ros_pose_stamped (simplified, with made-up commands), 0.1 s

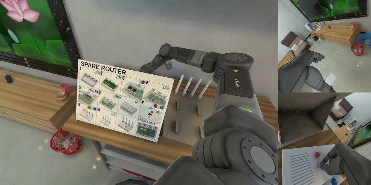R 498 -459 71, 1 0 -100, 52 85 0, 0, tips 14 42 124, 17 52 126, 6 43 71, -10 40 63, -21 39 57. L 296 418 328, 0 0 -100, -98 -17 0, 96, tips 15 12 123, 21 -106 124, 4 -106 125, -13 -107 122, -28 -104 102. Base. Head -39 40. Camera 110 -54 531, 52 -48 -71, -63 -77 7
right_pose: {position: {x: 0.4975, y: -0.4589, z: 0.0714}, orientation: {x: 0.272, y: 0.962, z: 0.001, w: 0.002}}
right_gripper: {position: 0.0000}
right_thumb: {thumb_x: 0.0144, thumb_y: 0.0417, thumb_z: 0.1243}
right_index: {index_x: 0.0165, index_y: 0.0519, index_z: 0.1255}
right_middle: {middle_x: 0.0061, middle_y: 0.0434, middle_z: 0.0708}
right_ring: {ring_x: -0.0096, ring_y: 0.0400, ring_z: 0.0627}
right_little: {little_x: -0.0208, little_y: 0.0394, little_z: 0.0566}
left_pose: {position: {x: 0.2957, y: 0.4177, z: 0.3278}, orientation: {x: -0.766, y: 0.643, z: -0.002, w: 0.000}}
left_gripper: {position: 0.0960}
left_thumb: {thumb_x: 0.0151, thumb_y: 0.0120, thumb_z: 0.1231}
left_index: {index_x: 0.0211, index_y: -0.1057, index_z: 0.1242}
left_middle: {middle_x: 0.0040, middle_y: -0.1062, middle_z: 0.1253}
left_ring: {ring_x: -0.0125, ring_y: -0.1069, ring_z: 0.1215}
left_little: {little_x: -0.0281, little_y: -0.1044, little_z: 0.1022}
base: {forward: 0.0000, left: 0.0000, turn_left: 0.000}
head: {pan: -0.686, tilt: 0.700}

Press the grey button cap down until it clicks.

right_pose: {position: {x: 0.4961, y: -0.4586, z: 0.0598}, orientation: {x: 0.271, y: 0.963, z: 0.000, w: 0.000}}
right_thumb: {thumb_x: 0.0156, thumb_y: 0.0493, thumb_z: 0.1221}
right_index: {index_x: 0.0176, index_y: 0.0456, index_z: 0.1232}
right_middle: {middle_x: 0.0061, middle_y: 0.0434, middle_z: 0.0685}
right_ring: {ring_x: -0.0096, ring_y: 0.0410, ring_z: 0.0607}
right_little: {little_x: -0.0204, little_y: 0.0401, little_z: 0.0551}
left_pose: {position: {x: 0.2951, y: 0.4181, z: 0.3274}, orientation: {x: -0.766, y: 0.643, z: -0.002, w: 0.000}}
base: {forward: -0.0001, left: 0.0000, turn_left: 0.000}
